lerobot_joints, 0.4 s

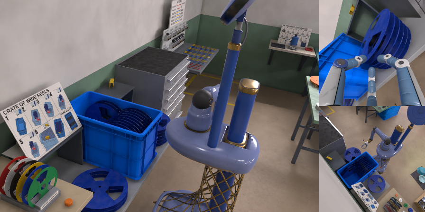R joints 101 93 4 86 75 74 3, 257 -363 171, 97 6 -22, -22 -1 -98, 30, tips 0 -23 146, 20 12 146, -20 11 146. Torso joints 591. Base. Camera -183 1425 1293, 29 -83 -47, -92 -37 10
{"j1.pos": 100.7, "j2.pos": 92.8, "j3.pos": 3.7, "j4.pos": 85.8, "j5.pos": 75.3, "j6.pos": 74.2, "j7.pos": 2.5, "grip.pos": 21, "thumb_x.pos": 0.0, "thumb_y.pos": -23.1, "thumb_z.pos": 146.2, "index_x.pos": 20.1, "index_y.pos": 12.0, "index_z.pos": 146.0, "middle_x.pos": -20.2, "middle_y.pos": 11.2, "middle_z.pos": 146.3, "t1.pos": 590.8, "forward.pos": 0.0, "left.pos": 0.0, "turn_left.pos": 0.0}

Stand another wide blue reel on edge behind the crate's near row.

{"j1.pos": 99.4, "j2.pos": 99.1, "j3.pos": 6.9, "j4.pos": 81.1, "j5.pos": 78.7, "j6.pos": 72.3, "j7.pos": 1.5, "grip.pos": 21, "thumb_x.pos": 0.0, "thumb_y.pos": -23.0, "thumb_z.pos": 146.1, "index_x.pos": 20.9, "index_y.pos": 12.8, "index_z.pos": 146.3, "middle_x.pos": -19.4, "middle_y.pos": 11.9, "middle_z.pos": 146.3, "t1.pos": 590.9, "forward.pos": 0.1, "left.pos": 0.2, "turn_left.pos": 0.0}
